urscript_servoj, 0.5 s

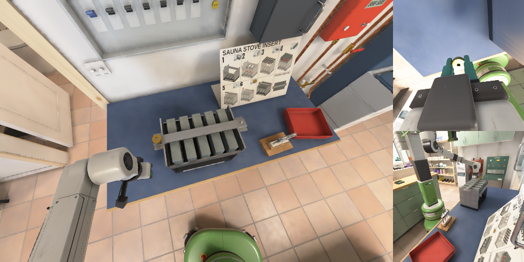R joints -110 71 106 89 -71 -75 10, 549 400 100, -1 0 -100, 11 -99 0, 27. Torso joints 532. Camera 502 197 650, 41 1 -91, 3 -100 0
servoj([-1.9283, 1.2438, 1.8484, 1.5499, -1.2330, -1.3090, 0.1752])
rq_move(182)
set_torso([0.532])

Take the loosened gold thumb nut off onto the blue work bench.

servoj([-1.8879, 1.1390, 1.9274, 1.3690, -1.1830, -1.1659, 0.4470])
rq_move(203)
